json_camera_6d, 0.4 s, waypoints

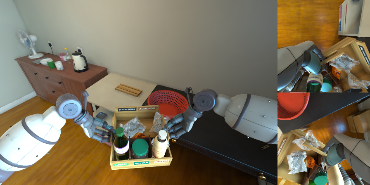R 137 193 650, -88 43 21, 48 70 54, 4, tips 20 52 151, 29 75 154, 5 78 154. L -130 200 633, 88 35 33, 47 -74 -48, 6, tips 20 -49 152, 28 -74 153, 4 -76 153. Base. Head 8 36. Camera 1541, 0 -81 -59
{"right": {"position": [0.137, 0.193, 0.650], "rotation": [-0.086, -0.569, 0.818, 0.476, 0.698, 0.535], "gripper": 0.004, "thumb": [0.020, 0.052, 0.151], "index": [0.029, 0.075, 0.154], "middle": [0.005, 0.078, 0.154]}, "left": {"position": [-0.130, 0.200, 0.633], "rotation": [-0.076, -0.581, 0.810, 0.471, -0.737, -0.485], "gripper": 0.006, "thumb": [0.020, -0.049, 0.152], "index": [0.028, -0.074, 0.153], "middle": [0.004, -0.076, 0.153]}, "base": [0.000, 0.000, 0.000], "head": [0.141, 0.627]}

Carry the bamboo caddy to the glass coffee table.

{"right": {"position": [0.141, 0.188, 0.647], "rotation": [-0.081, -0.565, 0.821, 0.470, 0.705, 0.531], "gripper": 0.000, "thumb": [0.026, 0.078, 0.140], "index": [0.029, 0.054, 0.145], "middle": [0.005, 0.065, 0.149]}, "left": {"position": [-0.133, 0.196, 0.629], "rotation": [-0.079, -0.582, 0.810, 0.467, -0.739, -0.485], "gripper": 0.000, "thumb": [0.023, -0.072, 0.143], "index": [0.029, -0.053, 0.144], "middle": [0.006, -0.063, 0.147]}, "base": [0.002, 0.000, 0.009], "head": [0.141, 0.627]}
